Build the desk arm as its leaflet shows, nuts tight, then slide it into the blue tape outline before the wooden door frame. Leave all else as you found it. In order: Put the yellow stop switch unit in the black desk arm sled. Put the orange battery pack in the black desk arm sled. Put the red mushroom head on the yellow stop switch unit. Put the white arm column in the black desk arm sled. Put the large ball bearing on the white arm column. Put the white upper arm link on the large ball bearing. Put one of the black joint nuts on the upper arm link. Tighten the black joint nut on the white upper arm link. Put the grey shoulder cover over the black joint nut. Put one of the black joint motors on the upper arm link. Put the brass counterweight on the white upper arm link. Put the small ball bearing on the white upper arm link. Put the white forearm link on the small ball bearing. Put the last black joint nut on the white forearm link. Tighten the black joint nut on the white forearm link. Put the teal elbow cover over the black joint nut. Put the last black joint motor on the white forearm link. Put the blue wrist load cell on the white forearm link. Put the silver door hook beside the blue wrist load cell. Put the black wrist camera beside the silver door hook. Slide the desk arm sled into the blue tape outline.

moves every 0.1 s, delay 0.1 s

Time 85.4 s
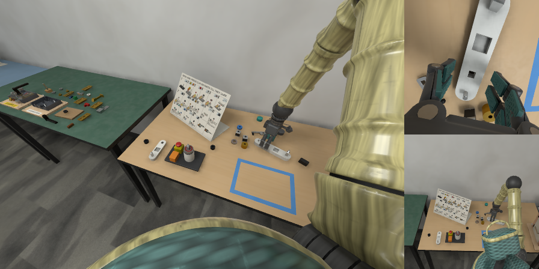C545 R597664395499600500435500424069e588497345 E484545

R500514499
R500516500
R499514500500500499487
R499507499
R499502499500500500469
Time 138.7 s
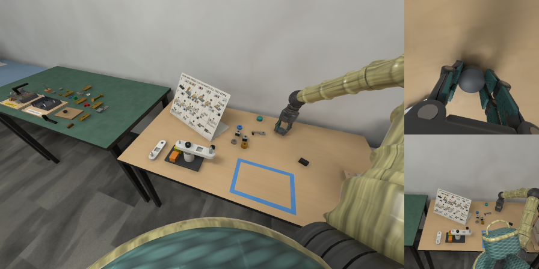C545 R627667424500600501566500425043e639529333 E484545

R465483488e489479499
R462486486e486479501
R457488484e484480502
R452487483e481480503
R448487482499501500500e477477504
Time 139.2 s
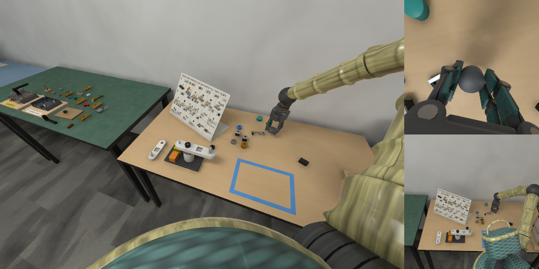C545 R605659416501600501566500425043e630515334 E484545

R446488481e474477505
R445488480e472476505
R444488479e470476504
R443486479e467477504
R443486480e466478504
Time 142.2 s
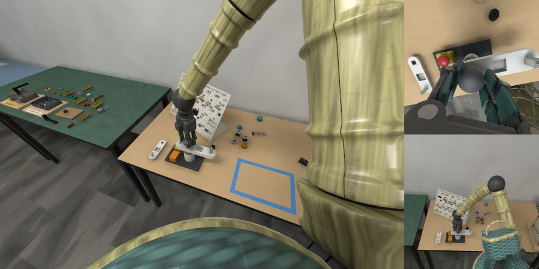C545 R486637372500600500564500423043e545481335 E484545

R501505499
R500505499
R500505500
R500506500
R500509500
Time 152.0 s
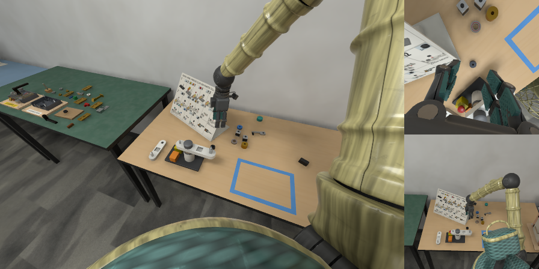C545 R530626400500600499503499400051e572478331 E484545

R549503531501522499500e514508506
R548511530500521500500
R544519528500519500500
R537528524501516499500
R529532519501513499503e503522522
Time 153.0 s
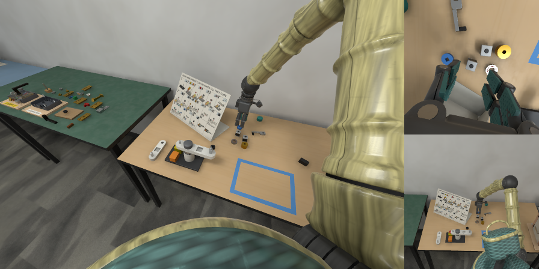C545 R560648419500600500457499410050e579495346 E484545

hold
hold
hold
hold
R499500500500496499500
R499500500500491499500
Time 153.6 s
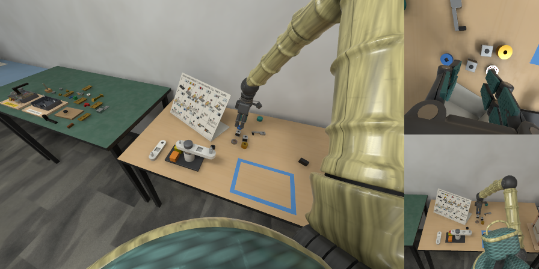C545 R560648420500600500459500409050e579495346 E484545

R500500500500484500500
R500499499500478500500
R500499499501472500500e522506498
R499500500501468500500
R500500500500467500500
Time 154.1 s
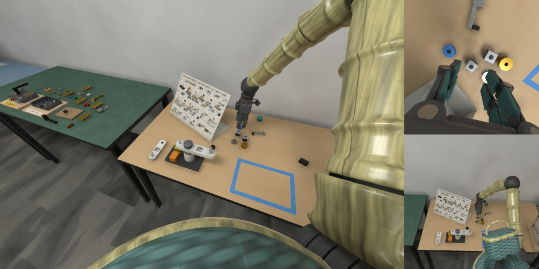C545 R560648419500600500504500400050e588498346 E484545

R500499500500467499500e524510499
R499499500500466499500
R499500500500466500500
R500500500500467500500e524512498
R500500500501467500500
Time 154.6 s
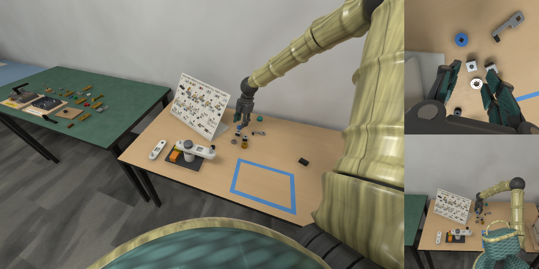C545 R560648420500600500563500422050e601504345 E484545

R500500499501467500500
R499499500500466500500e522514498
R499499500500466500500
R500500500500467500500e520514499
R499500500500467499500
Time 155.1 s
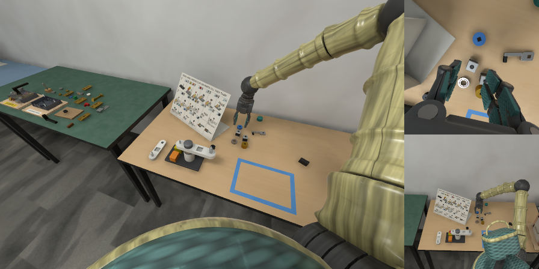C545 R560648420500600500597500476050e612511344 E484545

R499499500501466499500e517514498
R499500499501467500500
R500500499500467500500
R500500500500467500500e514513499
R499500500500467500500
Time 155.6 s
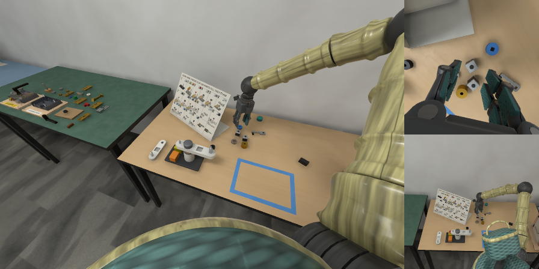C545 R560648420500600500592500540050e621518343 E484545

R499499500500467500500
R499501500500467499500e511513500
R499507499501471500500
R500514500500476500500
R500521500500482500500
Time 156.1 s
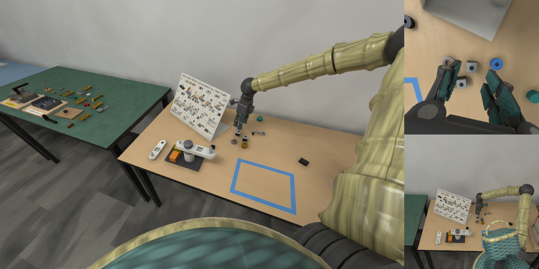C545 R560651420499600500555501583050e625525344 E484545

R499527500500488500500
R499529499500493500500e497516510
R499527500501497500500e497514509
R500521500501499500500
R499515500500500500487
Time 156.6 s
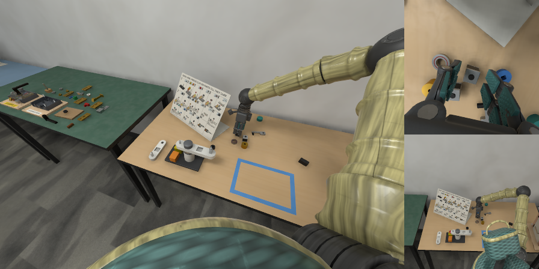C545 R560666420499600500544501590050e623533349 E484545

R499507499
R500502499
hold
R500499500501500500481
hold
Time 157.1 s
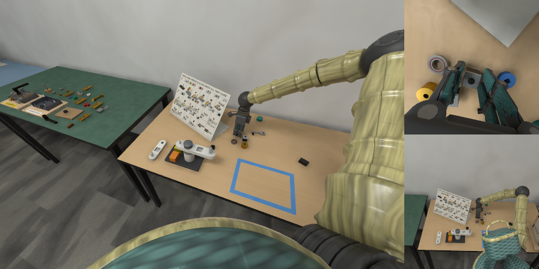C545 R560668420499600500544500590027e622533350 E484545

hold
hold
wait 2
R498493498
R495485496
R488478489500499500500
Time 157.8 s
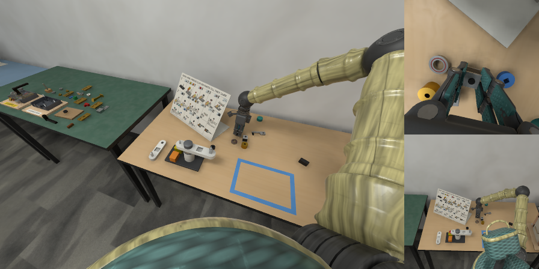C545 R559665419499600500544500590027e623531349 E484545

R480475482e500485493
R474475477499499500500e497484494
R470476474499498500500e492481495
R465477470e489479496
R461476467500498500500e486478497
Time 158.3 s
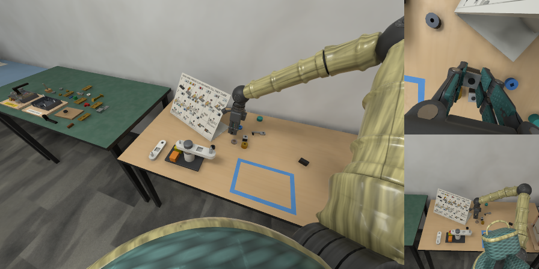C545 R545652406499600500542500591027e620521345 E484545

R459474465500498500500e485477496
R459474464499498500500e482477497
R459475464499498500500e480477497
R458474464499498500500e479478497
R458476463499498500500e477479498
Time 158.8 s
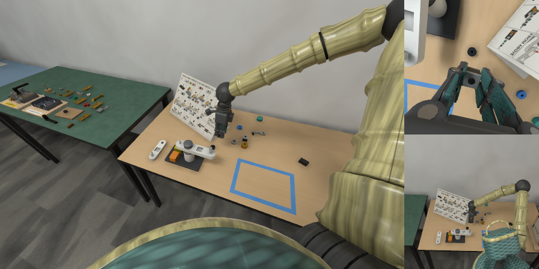C545 R523638387500600501538499592027e609508344 E484545

R458478464499498501500e475479498
R461485466499498501500e473483500
R465492470499498500500e473487503
R471503476499498500500e474494507
R478512482e477499509
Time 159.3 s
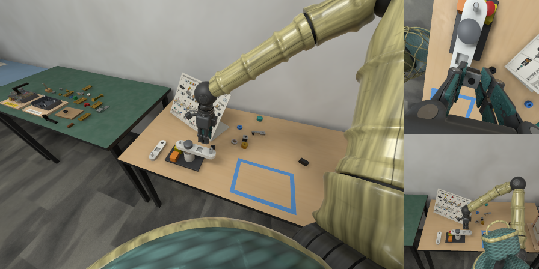C545 R503632370500600500535500594027e594499345 E484545

R487515489
R495512496500500501500
R499506499
R500502500
hold
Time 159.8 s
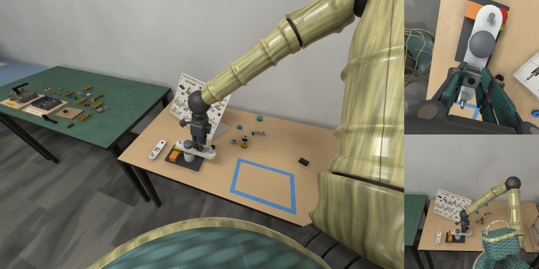C545 R500637367499600500535500594027e589500347 E484545

hold
hold
R499501500500501500500
R499503499
R499505499500501500500
R500505500
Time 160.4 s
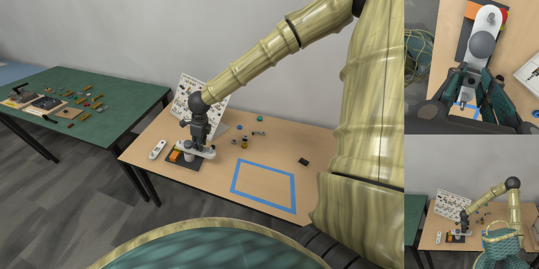C545 R500638367499600500536500593027e588500348 E484545

R500505500
R499507500
R499509500500500499500
R499507500
R499503500
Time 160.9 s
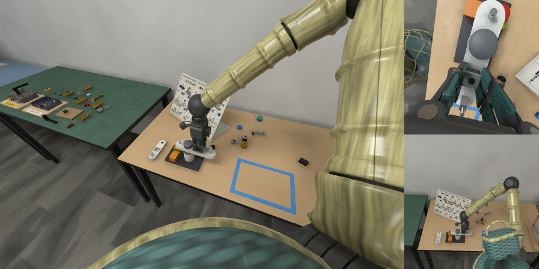C545 R500642367500600500536500593027e585501349 E484545

R500499500
hold
R499500500
hold
hold
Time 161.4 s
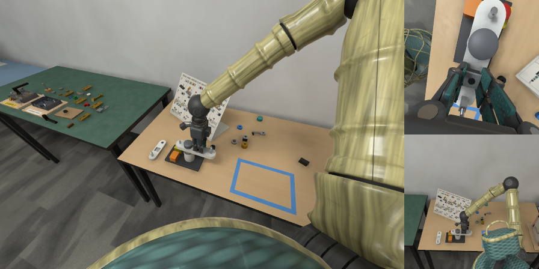C545 R500642367500600500536500593027e585500349 E484545

hold
R499500500500500500514
R499500500500500500511
hold
hold
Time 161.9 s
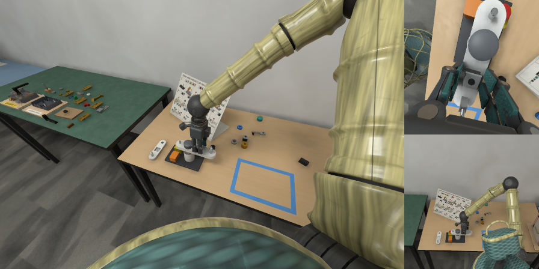C545 R500642367500600500536500593038e585501349 E484545

hold
hold
R500491500
R502482501500501500500
R511473504500506500505
R522469508500511500506e532489479
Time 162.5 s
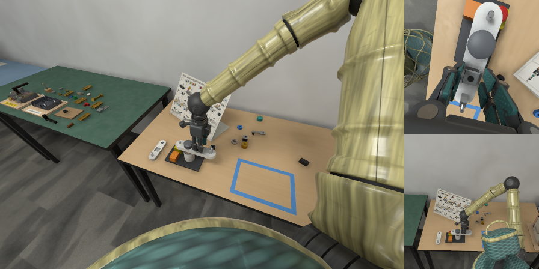C545 R501637367500600500538500593039e590497345 E484545

R537476515500519501500e540494477
R549490521500526500504e540498479
R554507524500529500500e533504485
R554520525500529500503e526507491
R552527524500528499500e520510496
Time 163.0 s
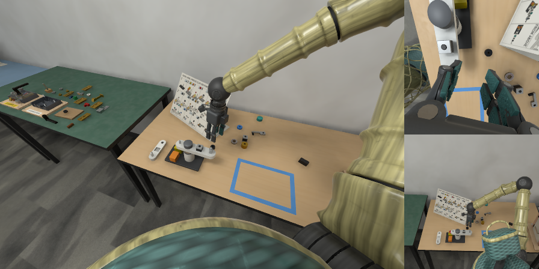C545 R524631378499600500573501568051e610497335 E484545

R551530522500528499503e516511499
R550532522500527499500e514512501
R549533521500526499503e512513503
R544531519500523500500
R539528517500521500500
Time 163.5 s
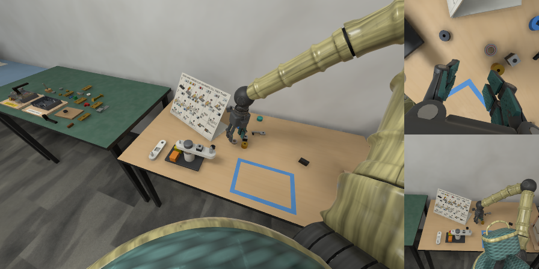C545 R552648390499600499597501524058e619505336 E484545

R532526514500517499500e503511507
R525525511501513499500e501511508
R515520507501508499500e498509508
R507515503500504499505e497506507
R502507501
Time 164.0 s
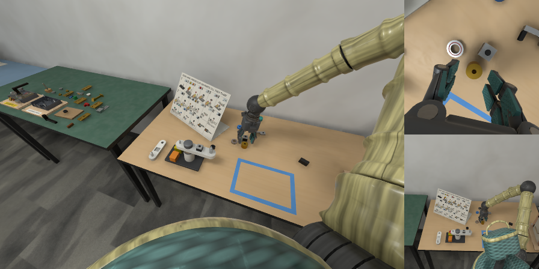C545 R565661396500600499600500499058e620511339 E484545

hold
R499499499501500500497
hold
hold
hold
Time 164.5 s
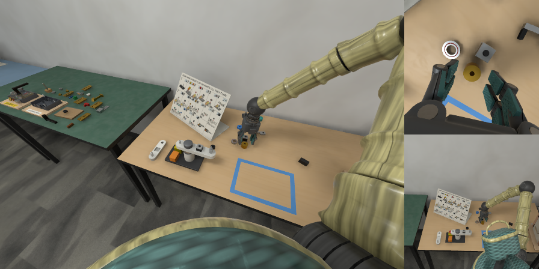C545 R566662396500600500600500498060e620511340 E484545

hold
R500508500
R501516499
R501518500
R500514500
R500508499e500506504
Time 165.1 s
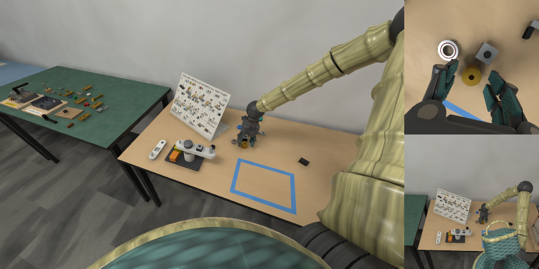C545 R566668396500600500600500498060e617514343 E484545

hold
hold
R499499500500500500487
hold
hold
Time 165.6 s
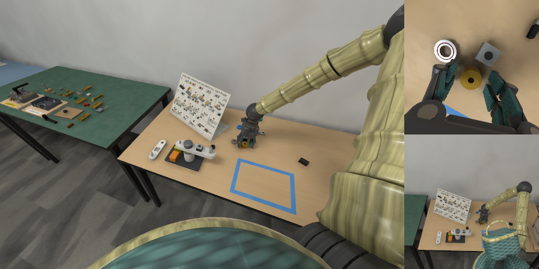C545 R566669396500600500600500498055e617515344 E484545

hold
R499500499500500500481
hold
hold
hold
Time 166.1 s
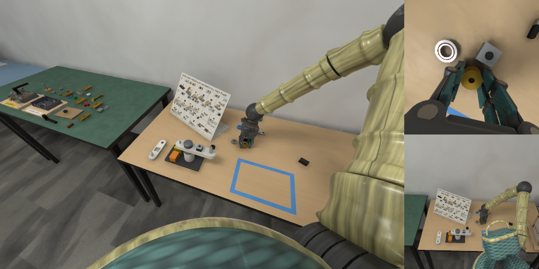C545 R566669396500600500600500498035e617515344 E484545

R500499500
R500499500500500500490
hold
hold
R498492499500499500500
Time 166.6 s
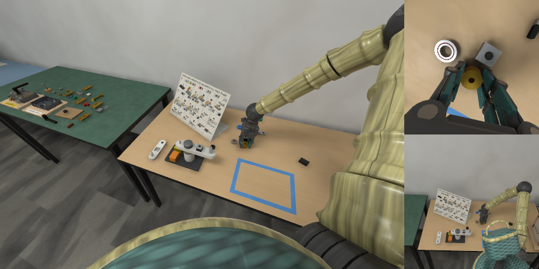C545 R566669396500600500600500498035e617515344 E484545

R494484498500498500500
R483477496500494500500
R472473494500490500500e494487495
R463472493500486499500e489487498
R458474491500484499500e485488501
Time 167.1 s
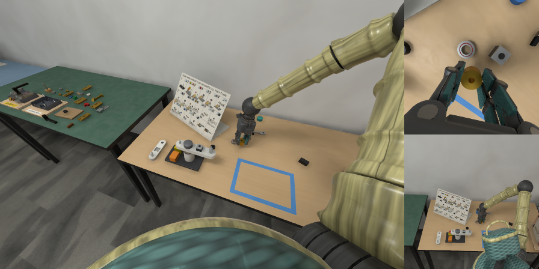C545 R555658393500600500599500513035e615509341 E484545

R453474490500482500500
R449473489500481501500
R447471488500480500500e478489504
R445471488500479500500e478492505
R445473488499479500500e476493506
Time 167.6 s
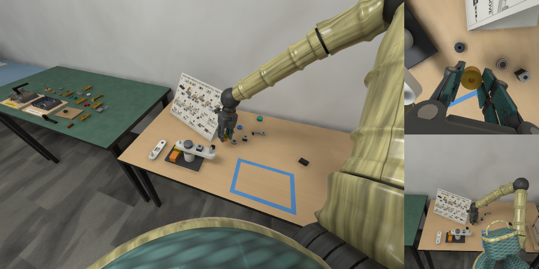C545 R527643388501600501588499548035e602502343 E484545

R445474488499479500500e474494507
R444475489500479501500e472494507
R444478489500479501500e471496508
R446483488500480501500e470500510
R450488490500481501500e470502511
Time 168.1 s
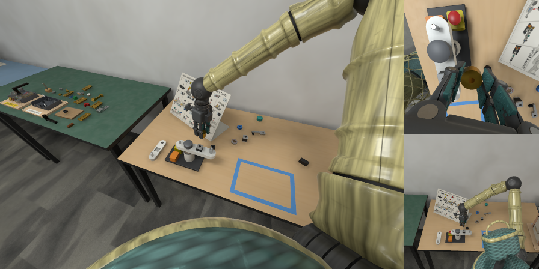C545 R497631381501600500562499579035e585499347 E484545

R457493491500484500500e472503510
R463498492500486500500
R467503494500487501500
R472508494500489501500
R483511497500494501500
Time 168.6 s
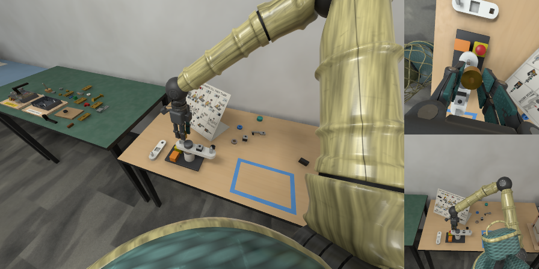C545 R477631377501600500539500592035e570501352 E484545

R492511498500497500500
R498506499
hold
hold
R500500500
R500502500e503503502
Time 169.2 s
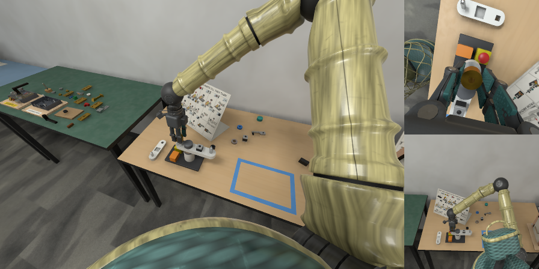C545 R475634377501600500536500593035e567502354 E484545

R500503499
R500504499500500501500
R500505499
R500505500
R500504500
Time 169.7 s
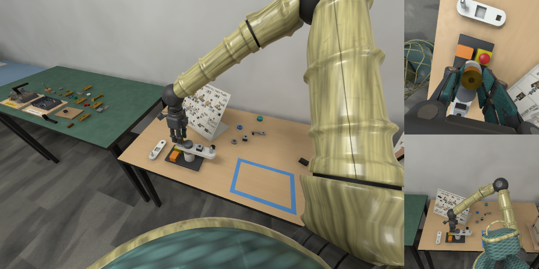C545 R475637376500600500536500593035e567504355 E484545

R499504500
R499505499
R500505500
R500504500
R500503500
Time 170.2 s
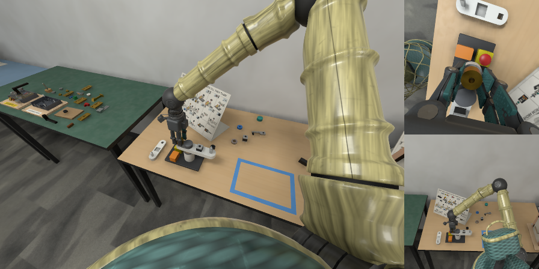C545 R475640376500600500536500593035e566505356 E484545

hold
R500500499
hold
hold
R500500500500500500515
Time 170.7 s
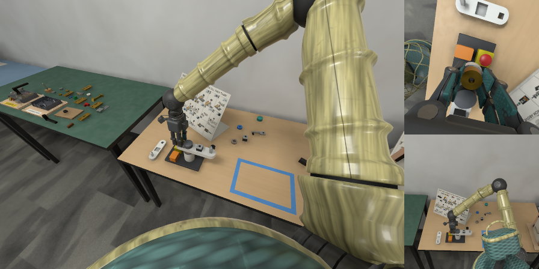C545 R475641376500600500536500593035e566505356 E484545

R500500500500500500514
hold
hold
hold
hold
hold
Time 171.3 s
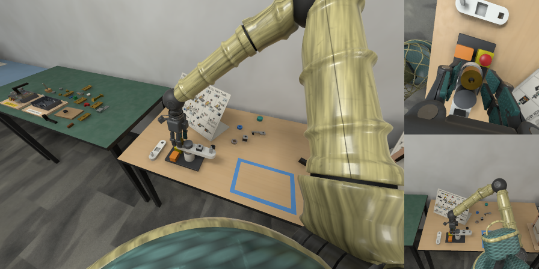C545 R475641376500600500536500593049e566505356 E484545

hold
R500493500
R503484501
R512476504e522492492
R523475507500500500505e532493490
R535484512e538498491
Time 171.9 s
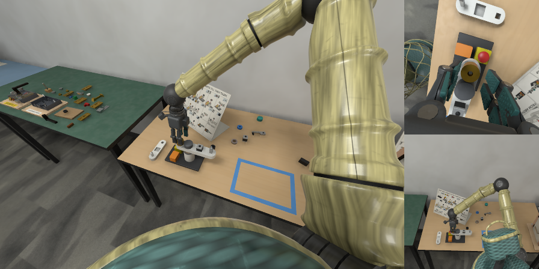C545 R479633378500600500536500593049e575502353 E484545

R544496516e542504493
R551508519e543510494
R554515520e543513494
R554520519e541516495
R554523519e539518496
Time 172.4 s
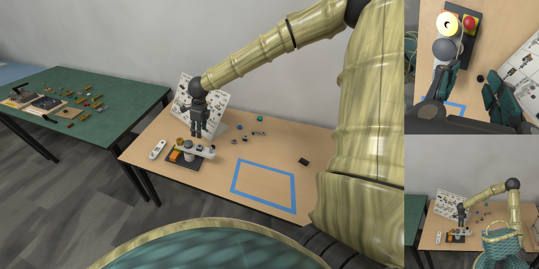C545 R505635387499600500536501593054e598508349 E484545

R553526519501500499505e536519496
R552526519501500499504e533519495
R550526518e531520494
R547525517e528521495
R542523516
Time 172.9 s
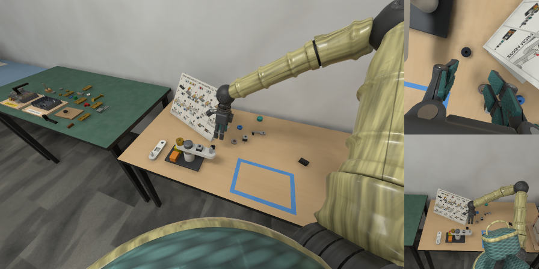C545 R533649398499600500536500593059e617520347 E484545

R537521514
R530520511
R525520508500500500504
R516517506e507512501
R507514503e502509503
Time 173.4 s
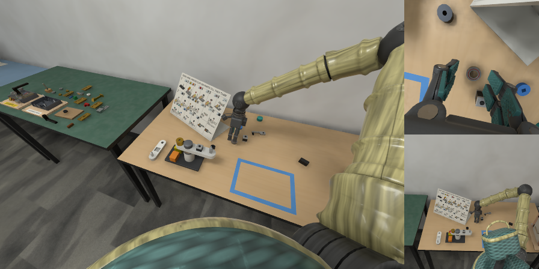C545 R551661404499600499536501593062e625528346 E484545

R501507501e499504503
Re499500501
hold
R500499499500500500503
R500501500500500500503
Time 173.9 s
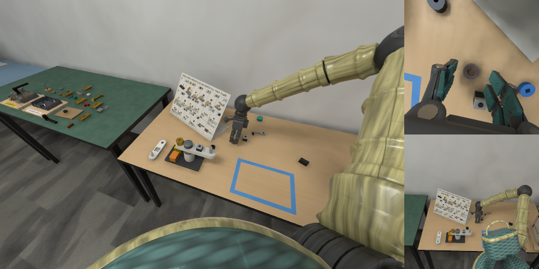C545 R552664405499600500536501593062e625528346 E484545

R499508499500500499495
R499515499
R499517499
R500514499501500500487e498508505
R500508499
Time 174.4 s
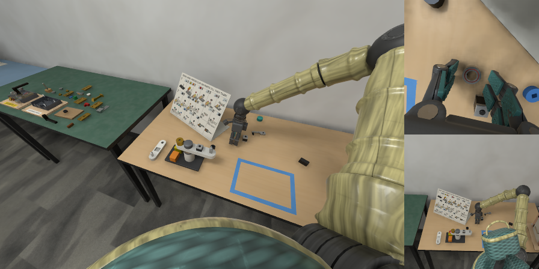C545 R552670404500600500536500593056e622531349 E484545

R500502499500501500479
hold
R499499500
hold
R500499500501499500492
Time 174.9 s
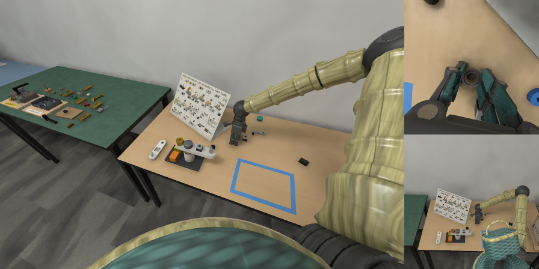C545 R552672404500600500537500593034e622532350 E484545

hold
R499499500500500500500
hold
hold
R500492499
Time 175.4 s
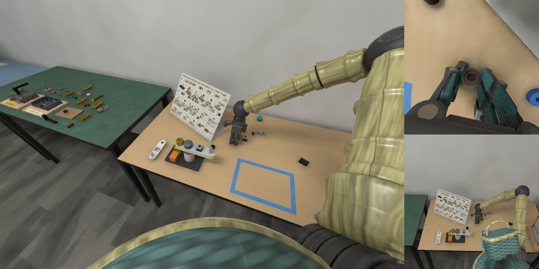C545 R552672404500600500536500593034e622531349 E484545

R499483498
R495472494
R491464489e505482487
R482459480e504477485
R474459471e498475487
